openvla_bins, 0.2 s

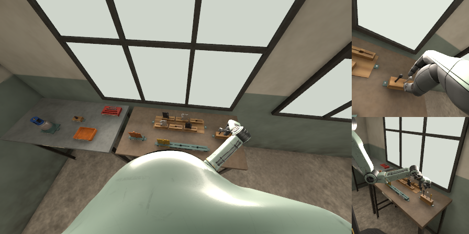R 378 108 886, -4 50 86, 44 -77 46, 14, tips 20 33 148, 21 79 150, 8 53 90, -14 49 80. Base. Camera 1795, 0 -56 -83

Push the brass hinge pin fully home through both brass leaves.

165 119 130 126 148 142 30 128 128 128 128 128 128 128 128 128 128 128 128 128 128 128
